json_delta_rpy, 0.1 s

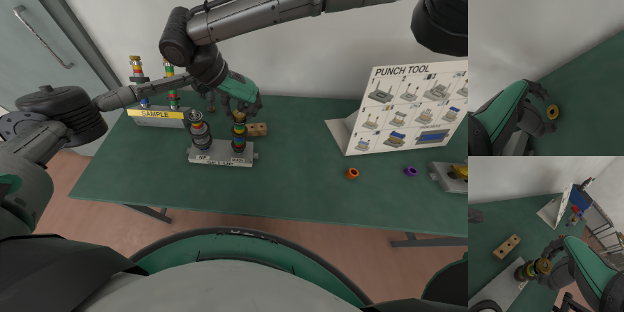R 423 40 216, -1 -1 -100, 34 -94 0, 33, tips 14 22 124, 24 70 125, 6 69 125, -10 43 56, -22 42 51. L 654 195 44, 0 0 -100, -98 -21 0, 50, tips 15 -14 124, 24 -79 125, 6 -79 125, -10 -40 66, -21 -39 59. Base. Head 8 55. Camera 100 10 524, 52 8 -85, 14 -99 -1

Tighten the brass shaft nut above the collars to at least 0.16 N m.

{"right": {"position": {"x": 0.3, "y": 0.0, "z": 0.7}, "rotation": {"roll": 0.0, "pitch": 0.1, "yaw": 11.3}, "grip": 0.38}, "left": {"grip": 0.53}}
